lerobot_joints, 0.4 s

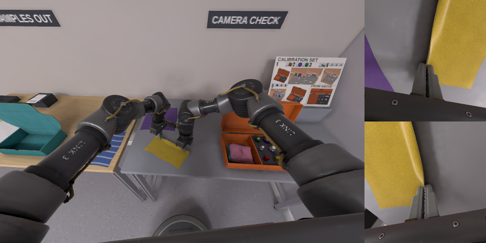R joints 88 3 -120 79 -58 9 113, 517 -50 20, -8 6 -99, 81 -57 -10, 2. L joints 84 -9 -130 38 -65 27 18, 620 96 21, -8 6 -99, -81 57 10, 2. Torso joints 815. Base. Head -5 46. Camera 131 -7 661, 69 -6 -72, -9 -100 0
{"right_j1.pos": 87.8, "right_j2.pos": 2.8, "right_j3.pos": -120.1, "right_j4.pos": 78.8, "right_j5.pos": -57.6, "right_j6.pos": 8.9, "right_j7.pos": 112.8, "right_grip.pos": 2, "left_j1.pos": 84.0, "left_j2.pos": -8.7, "left_j3.pos": -129.5, "left_j4.pos": 37.8, "left_j5.pos": -65.3, "left_j6.pos": 27.3, "left_j7.pos": 17.8, "left_grip.pos": 2, "t1.pos": 814.5, "forward.pos": 0.0, "left.pos": 0.0, "turn_left.pos": 0.0, "pan.pos": -5.0, "tilt.pos": 46.1}

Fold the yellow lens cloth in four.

{"right_j1.pos": 87.7, "right_j2.pos": 2.9, "right_j3.pos": -120.4, "right_j4.pos": 77.9, "right_j5.pos": -57.3, "right_j6.pos": 9.2, "right_j7.pos": 112.0, "right_grip.pos": 0, "left_j1.pos": 83.1, "left_j2.pos": -10.8, "left_j3.pos": -131.8, "left_j4.pos": 33.6, "left_j5.pos": -65.3, "left_j6.pos": 29.8, "left_j7.pos": 16.6, "left_grip.pos": 1, "t1.pos": 813.4, "forward.pos": -0.1, "left.pos": 0.0, "turn_left.pos": 0.0, "pan.pos": -5.0, "tilt.pos": 46.1}
